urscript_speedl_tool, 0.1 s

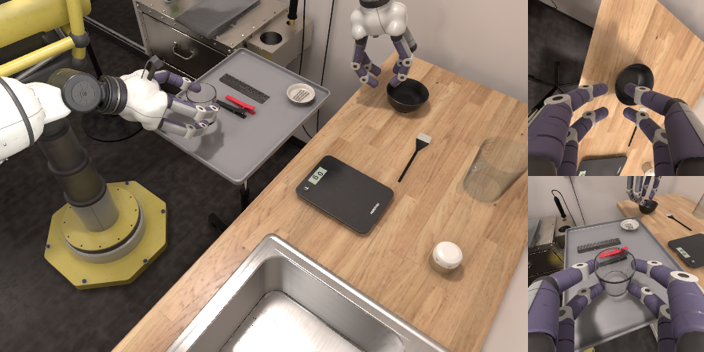R -170 797 839, 66 58 47, 58 0 -82, 68, tips 30 -48 234, 29 45 234, -29 38 234, -29 -41 234. L 371 827 1017, 31 95 -10, 90 -32 -29, 34, tips 29 30 235, 29 -30 235, -29 -29 235, -29 29 235. Camera 939, 1 80 61, 100 -1 0

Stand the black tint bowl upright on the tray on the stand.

speedl(in_tool([-0.061, 0.001, 0.042, 0.00, 0.00, 0.00]), a=5) # right
rq_move(188) # right
set_thumb([0.000, 0.000, 0.000]) # right
set_index([0.000, 0.000, 0.000]) # right
set_middle([0.000, 0.000, 0.000]) # right
set_ring([0.000, 0.000, 0.000]) # right
speedl(in_tool([0.044, 0.028, 0.102, 0.00, 0.00, 0.00]), a=5) # left
rq_move(213) # left
set_thumb([0.000, 0.000, 0.000]) # left
set_index([0.000, 0.014, -0.001]) # left
set_middle([0.000, 0.014, -0.001]) # left
set_ring([0.000, -0.015, -0.001]) # left
